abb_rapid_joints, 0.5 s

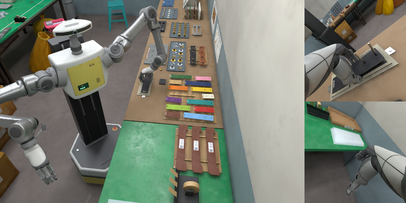R joints 7 96 -10 134 62 -59 56, 518 -427 190, 0 0 -100, 100 0 0, 104, tips 9 -10 133, 25 112 135, 7 113 135, -11 113 131. L joints 60 125 -128 122 -62 56 20, 89 478 22, 3 -3 -100, 71 71 0, 49, tips 13 -16 134, 26 -81 135, 7 -82 135, -11 -47 60. Torso joints 657. Base. Camera 1272 -376 1139, -58 45 -68, 62 78 -2
T_ROB_R: MoveAbsJ [7.1,96.3,-10.0,134.5,62.4,-59.2,55.5], vmax, fine, tool0;
T_ROB_R: g_MoveTo 103.7;
T_ROB_R: Set_thumb [8.8,-9.9,133.1];
T_ROB_R: Set_index [24.9,112.2,134.9];
T_ROB_R: Set_middle [6.5,112.7,135.3];
T_ROB_R: Set_ring [-11.4,113.1,131.3];
T_ROB_L: MoveAbsJ [59.9,125.2,-127.6,121.7,-62.0,56.4,20.2], vmax, fine, tool0;
T_ROB_L: g_MoveTo 49.1;
T_ROB_L: Set_thumb [12.9,-15.9,134.0];
T_ROB_L: Set_index [26.1,-80.7,135.0];
T_ROB_L: Set_middle [6.8,-81.6,135.2];
T_ROB_L: Set_ring [-10.9,-46.8,60.3];
Set_torso [657.3];
Set_base [0.0,0.0,0.0];

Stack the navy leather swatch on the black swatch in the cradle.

T_ROB_R: MoveAbsJ [7.7,96.0,-10.4,134.4,62.4,-59.5,55.4], vmax, fine, tool0;
T_ROB_L: MoveAbsJ [60.2,130.4,-112.7,120.5,-63.3,73.7,17.0], vmax, fine, tool0;
T_ROB_L: g_MoveTo 66.1;
T_ROB_L: Set_thumb [11.9,-9.9,134.0];
T_ROB_L: Set_index [26.2,-91.9,135.4];
T_ROB_L: Set_middle [6.8,-91.8,135.2];
T_ROB_L: Set_ring [-10.9,-43.2,70.5];
